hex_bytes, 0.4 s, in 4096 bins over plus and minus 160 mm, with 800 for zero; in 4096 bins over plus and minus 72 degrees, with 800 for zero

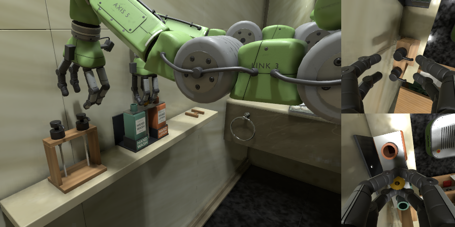R -89 229 751, -1 100 0, 67 0 -74, 0, tips 20 -3 146, 18 4 146, -18 1 145, -18 -5 146. L -227 154 555, -26 95 18, 83 31 -45, 59, tips 18 37 146, 18 -38 147, -18 -37 147, -18 37 146. Base. Camera 386, 0 35 94, 100 1 0

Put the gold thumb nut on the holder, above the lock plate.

7F57F28078007FBD53FFF80080080080080080080080080080080080080080080080080080088A800800800800800800800800800800800800800800800
